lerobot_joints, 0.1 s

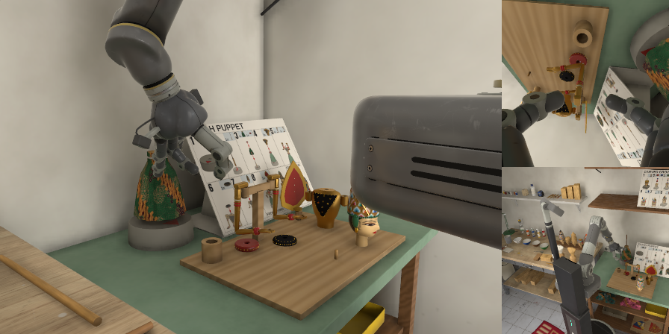R joints -15 42 5 98 -60 62 17, 626 54 193, 10 -48 -87, 96 27 -4, 55, tips 0 -40 163, 30 123 159, 0 38 165, -30 125 157. Torso joints 825. Base. Camera -54 386 347, 83 -53 -19, -54 -84 0
{"j1.pos": -15.0, "j2.pos": 42.2, "j3.pos": 5.5, "j4.pos": 98.3, "j5.pos": -59.7, "j6.pos": 61.8, "j7.pos": 16.9, "grip.pos": 36, "thumb_x.pos": 0.0, "thumb_y.pos": -40.4, "thumb_z.pos": 163.3, "index_x.pos": 30.3, "index_y.pos": 122.6, "index_z.pos": 158.9, "middle_x.pos": 0.0, "middle_y.pos": 37.9, "middle_z.pos": 165.0, "ring_x.pos": -30.3, "ring_y.pos": 124.6, "ring_z.pos": 157.1, "t1.pos": 824.6, "forward.pos": 0.0, "left.pos": 0.0, "turn_left.pos": 0.0}

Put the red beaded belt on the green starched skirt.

{"j1.pos": -19.5, "j2.pos": 46.3, "j3.pos": 2.2, "j4.pos": 95.8, "j5.pos": -59.8, "j6.pos": 65.3, "j7.pos": 29.9, "grip.pos": 37, "thumb_x.pos": 0.0, "thumb_y.pos": -40.3, "thumb_z.pos": 163.3, "index_x.pos": 30.3, "index_y.pos": 125.4, "index_z.pos": 156.2, "middle_x.pos": 0.0, "middle_y.pos": 38.3, "middle_z.pos": 165.1, "ring_x.pos": -30.3, "ring_y.pos": 125.0, "ring_z.pos": 157.1, "t1.pos": 824.7, "forward.pos": 0.0, "left.pos": 0.0, "turn_left.pos": 0.0}
